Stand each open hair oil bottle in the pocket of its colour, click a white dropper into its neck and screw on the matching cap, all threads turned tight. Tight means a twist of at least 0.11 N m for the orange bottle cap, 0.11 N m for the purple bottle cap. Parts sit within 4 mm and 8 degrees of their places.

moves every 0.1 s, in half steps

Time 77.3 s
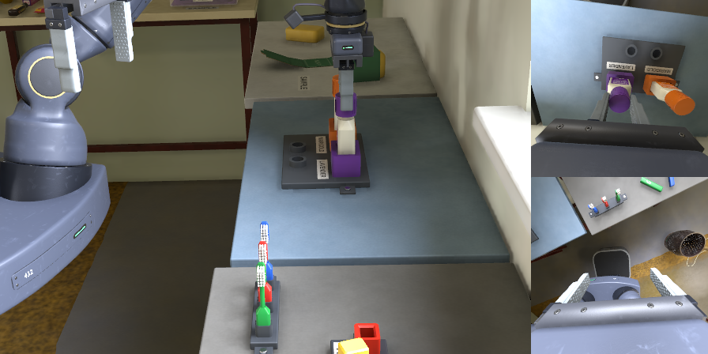C526 R446579485500600500464500407110e370532469 L529629585500600500510500600035e460558622

L498504499500538500500
hold
hold
hold
hold
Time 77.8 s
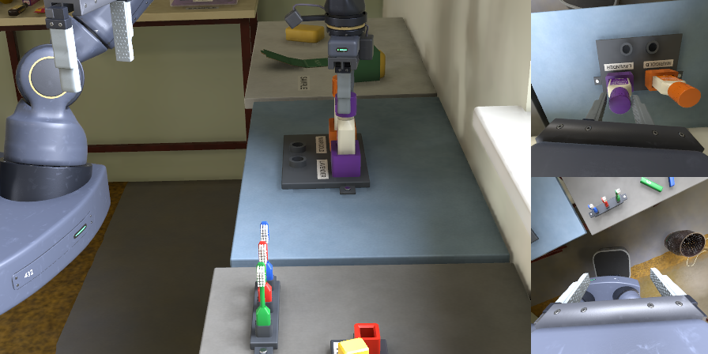C526 R446579485500600500464500407110e370532469 L529629585500600500520500598045e461559622

L498498501500474500500
L498498501500444500500
L498498501500418500500
L498498499500402500500
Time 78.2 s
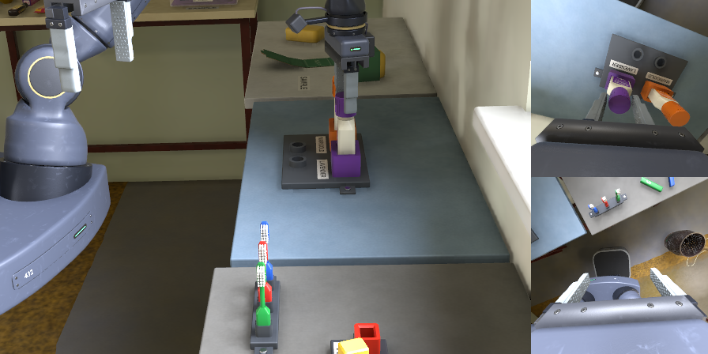C526 R446579485500600500464500407110e370532469 L529629586499600500474500596045e460558621

L498498499500394500500e497490488
L498498499499392498500
L498498501502394499500
L498498501500392500500
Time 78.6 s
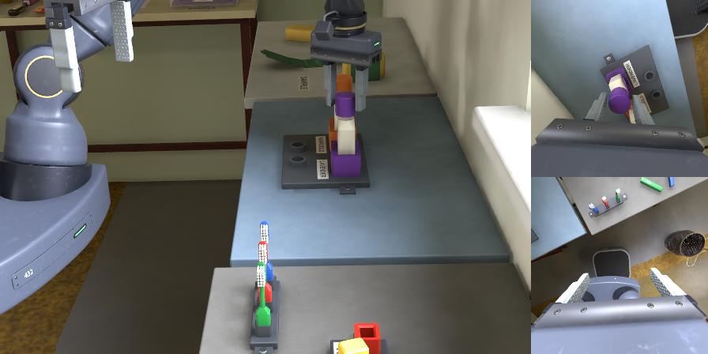C526 R446579485500600500464500407110e370532469 L529629585500600500412500547045e459555618

L498498501500392500500
L496498501500394500500
L498496499500394500500
L498498499500394500500e499496488
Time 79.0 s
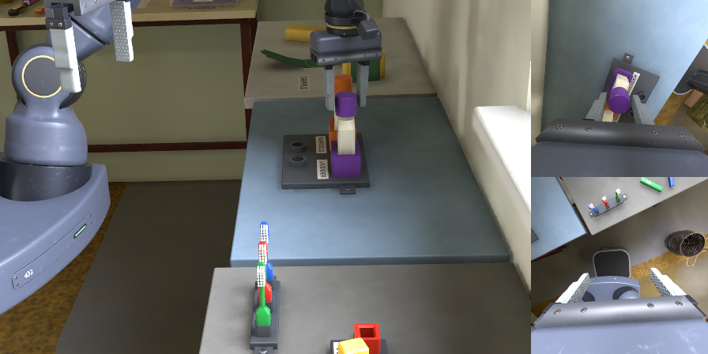C526 R446579485500600500464500407110e370532469 L529629585500600500403500477045e458552614

L498498501500394500500
L498500501500394500500
L498498499500392500500
L496498499500394500500
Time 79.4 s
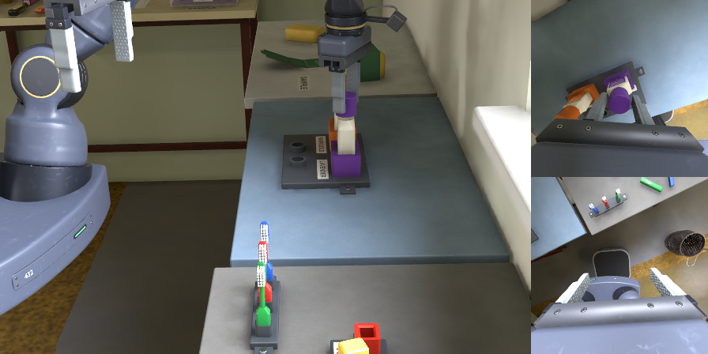C526 R446579485500600500464500407110e370532469 L529629585500600500458500409045e457550611

L498498501502392499500
L498498501500392500500
L498498501500394500500
L498498501500394500500
